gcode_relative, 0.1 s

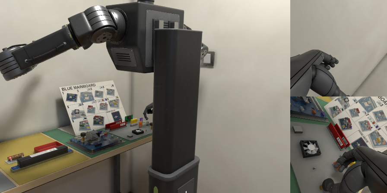R 349 -402 875, 1 1 -100, 88 47 1, 32, tips 13 17 104, 20 62 105, 5 62 105, -9 34 55, -18 33 50. L 583 72 1306, -12 -98 17, -96 7 -27, 81, tips 13 10 103, 18 -89 104, 3 -89 105, -11 -90 102, -24 -88 86. Base. Camera -622 763 1330, 64 -74 -21, -75 -66 2

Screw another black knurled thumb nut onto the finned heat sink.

T1 G91 G1 X0.2 Y-0.7 Z-1.1
